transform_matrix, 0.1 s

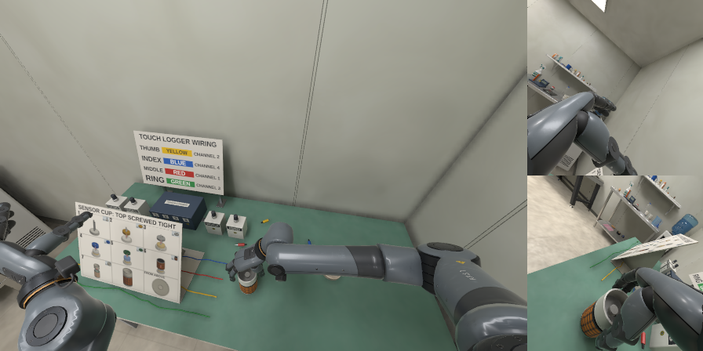R 415 7 100, 1 -1 -100, 10 99 -1, 79, tips 17 -1 124, 28 94 125, 6 95 125, -13 40 66. L 429 386 469, 99 12 -3, 10 -92 -38, 96, tips 17 13 122, 29 -106 123, 6 -107 125, -18 -107 121. Base. Camera 134 -11 778, 75 -10 -65, -13 -99 0
right matrix: -0.995 0.100 0.009 0.415 0.099 0.995 -0.011 0.007 -0.010 -0.010 -1.000 0.100; gripper: 0.079; thumb: 0.017 -0.001 0.124; index: 0.028 0.094 0.125; middle: 0.006 0.095 0.125; ring: -0.013 0.040 0.066
left matrix: 0.077 0.098 0.992 0.429 -0.378 -0.918 0.119 0.386 0.923 -0.384 -0.034 0.469; gripper: 0.096; thumb: 0.017 0.013 0.122; index: 0.029 -0.106 0.123; middle: 0.006 -0.107 0.125; ring: -0.018 -0.107 0.121
base: 0.000 0.000 0.000

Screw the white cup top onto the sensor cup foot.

right matrix: -0.971 -0.238 0.004 0.417 -0.238 0.971 -0.008 0.007 -0.002 -0.009 -1.000 0.101; index: 0.027 0.093 0.125; ring: -0.013 0.040 0.067
left matrix: 0.076 0.098 0.992 0.429 -0.377 -0.918 0.119 0.387 0.923 -0.383 -0.033 0.469
